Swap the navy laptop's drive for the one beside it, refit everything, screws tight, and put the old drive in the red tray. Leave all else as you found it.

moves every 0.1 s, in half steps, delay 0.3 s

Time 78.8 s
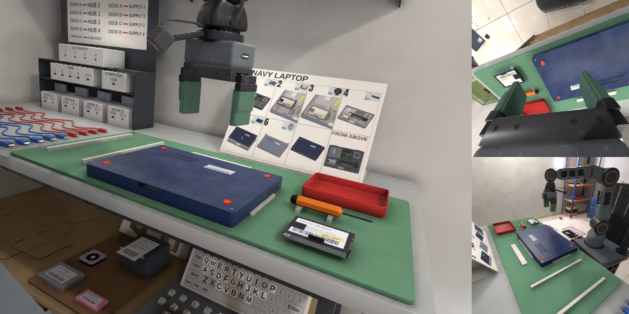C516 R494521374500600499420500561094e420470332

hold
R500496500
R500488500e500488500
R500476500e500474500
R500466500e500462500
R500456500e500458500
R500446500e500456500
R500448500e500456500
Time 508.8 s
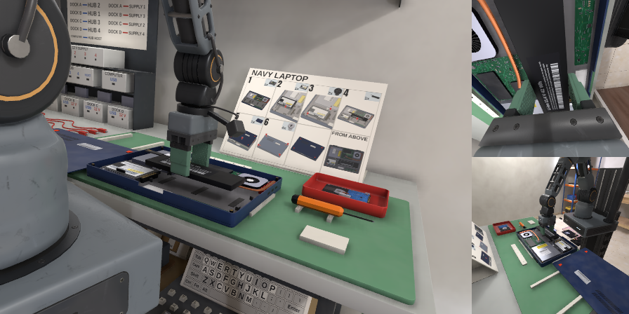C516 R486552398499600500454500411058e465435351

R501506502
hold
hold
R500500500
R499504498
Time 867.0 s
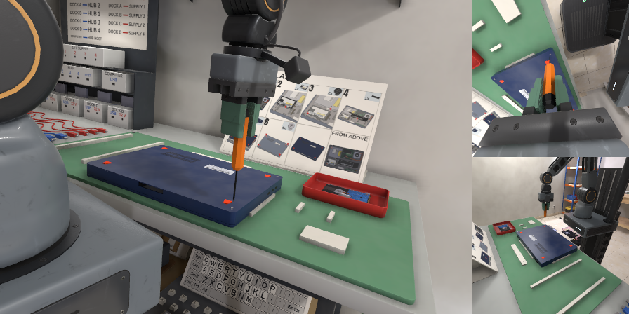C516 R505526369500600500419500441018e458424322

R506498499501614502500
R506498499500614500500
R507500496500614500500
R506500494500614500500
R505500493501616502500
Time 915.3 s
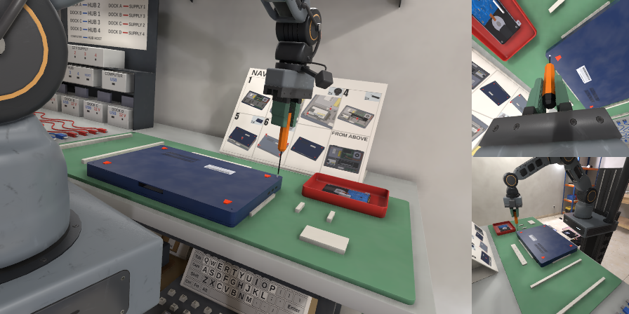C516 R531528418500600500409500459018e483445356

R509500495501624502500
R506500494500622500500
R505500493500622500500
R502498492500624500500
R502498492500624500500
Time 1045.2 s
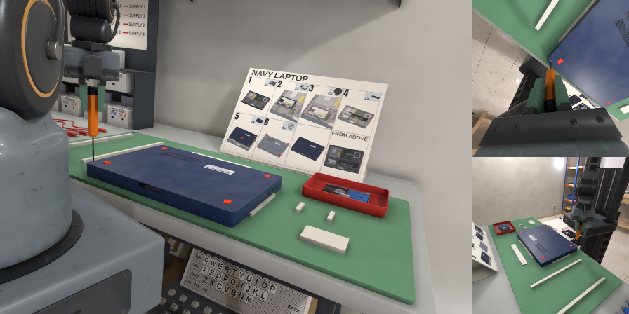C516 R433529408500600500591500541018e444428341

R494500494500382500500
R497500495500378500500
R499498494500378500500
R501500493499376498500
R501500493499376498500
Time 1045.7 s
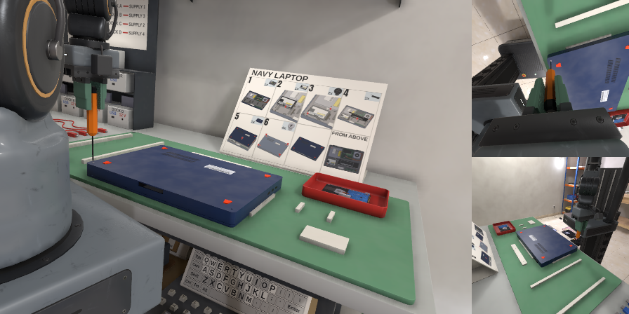C516 R432528407500600500536500593018e444428340

R502500492500378500500
R505500493500378500500
R507500496500376500500
R505500497499376498500
R506500499499378498500
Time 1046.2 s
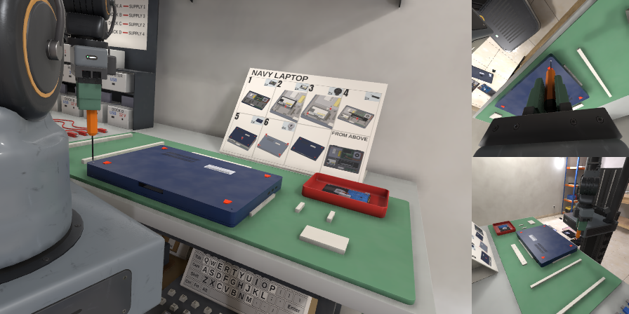C516 R432528405500600500432500573018e445427338

R506500499500378500500
R507500501500376500500
R508500502500376500500
R506500503499376498500
R505500504499378498500
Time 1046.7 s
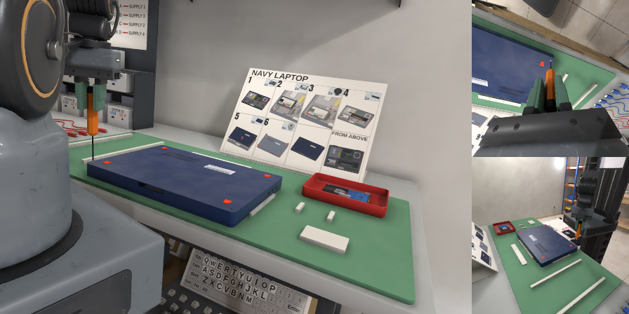C516 R434528405500600500405500470018e445427338

R503498505502378499500
R502498508500378500500
R502500508500376500500
R499500507500376500500
R498500505500378500500
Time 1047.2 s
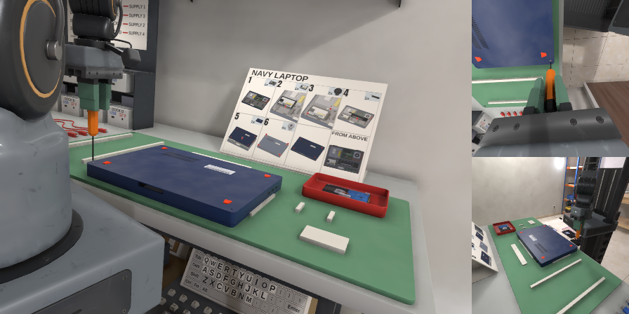C516 R435528406500600500485500401018e445427339

R496500505500378500500
R494500506500376500500
R493500504502376499500
R494500501502384499500
R496504500500426500500
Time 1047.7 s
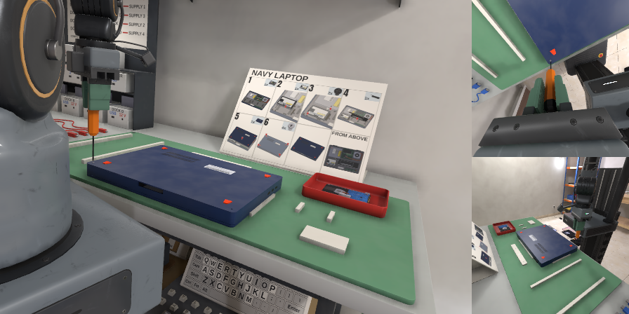C516 R435528407500600500576500435018e445428340

R500508500
R501506502500496500500
hold
R500502500
hold
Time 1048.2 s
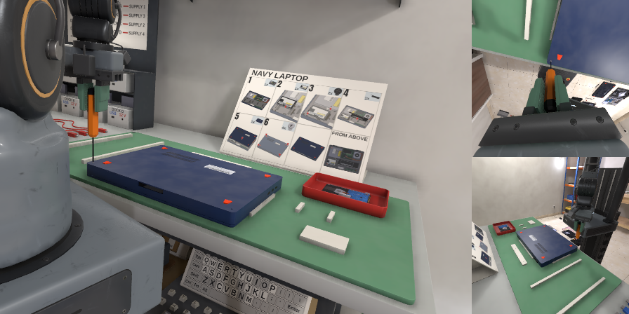C516 R434529408500600500600500496018e445428341

R502502499500508500500
R503504498500550500500
R506506499500596500500
R507506496500620500500
R506508494500626500500
R506508494500626500500
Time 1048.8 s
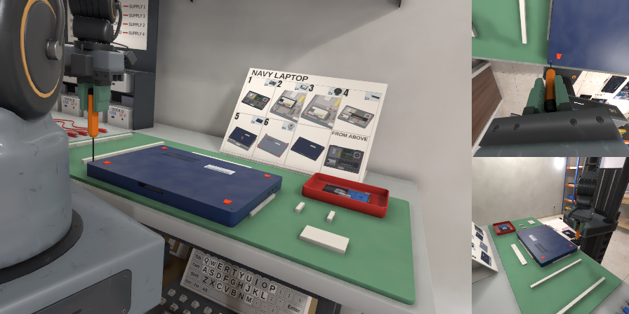C516 R434529408500600500593500463018e445428341

R503508494500620500500
R502508495498592501500
R503508496500562500500
R501508497500548500500
R501508497500544500500
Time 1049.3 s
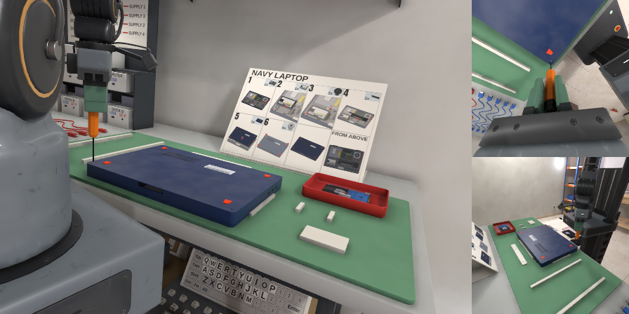C516 R435529406501600500517500401018e445428340

R501508497498542501500
R501508497498544501500
R500508496500554500500
R499508494500562500500
R498508497500566500500
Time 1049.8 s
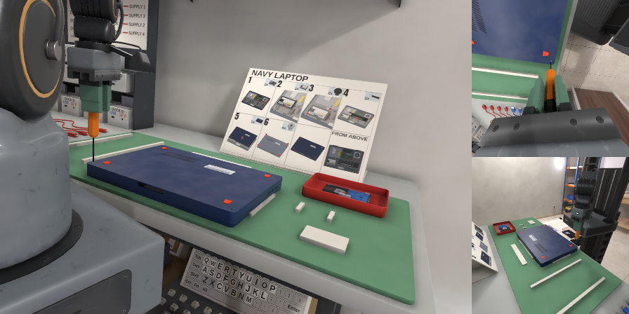C516 R435529406500600500478500403018e445427339

R498508497498566501500
R498508497498566501500
R498508497501564502500
R500500500500496500500
hold
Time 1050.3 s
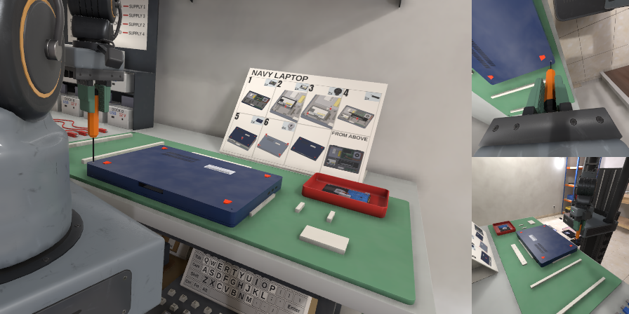C516 R435529405501600500429501430018e445427339

hold
hold
hold
R501494502
R505488504500496500500
R520480516500474500500
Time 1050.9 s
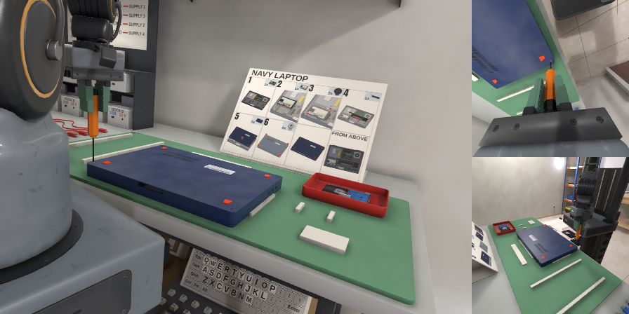C516 R435529405501600500430501428018e445427339

R542476534500450500500
R565484555500440500500
R583494571500438500500
R591500577500438500500
R595500580502438499500
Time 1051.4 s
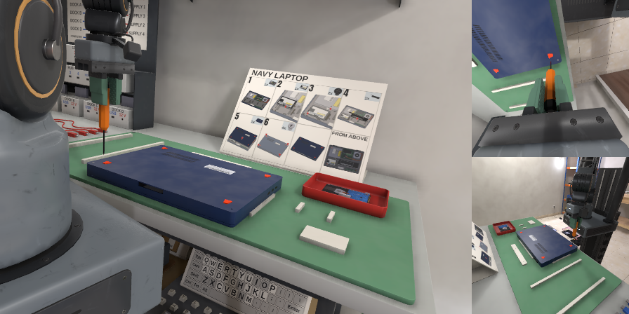C516 R443525412500600500454500411018e447428341

R592500579501436497500
R592500579501436497500
R592502579502438499500
R592502579502438499500
R590500580502438499500
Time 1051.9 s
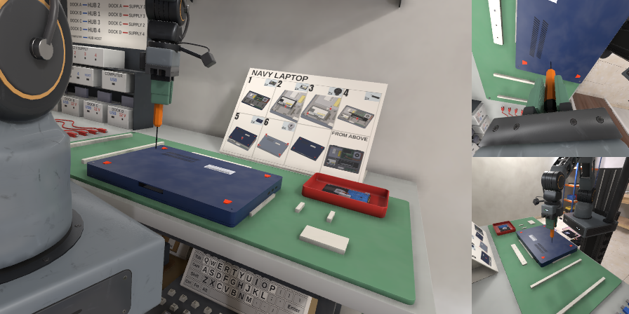C516 R467525432500600499510499400018e456437357

R587502578502436499500
R575512568502436499500
R560524554502438499500
R536532535501438497500
R514532517501442497500
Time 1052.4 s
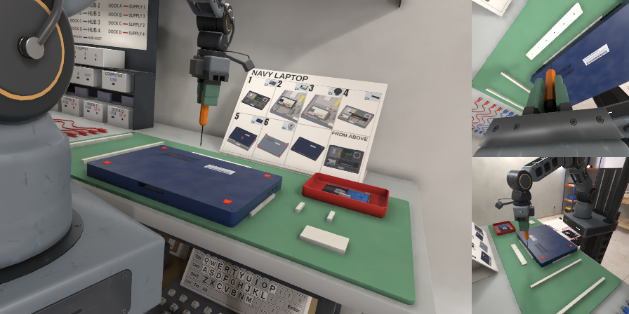C516 R490526452500600500562500422018e467454373

R501520506500462500500
hold
hold
R500500500
hold
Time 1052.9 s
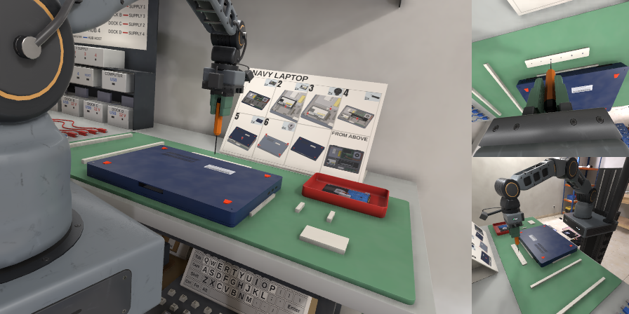C516 R495532457500600500588500452018e470462378

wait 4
R500504500
R500508500
R500510500
R499510498
R499508498
R500506500
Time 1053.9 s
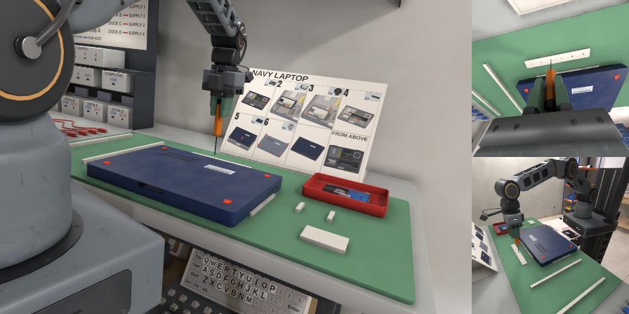C516 R495533457500600500587500451018e470463378

R500502500
R500498500
R500496500
R500494500
R500492500
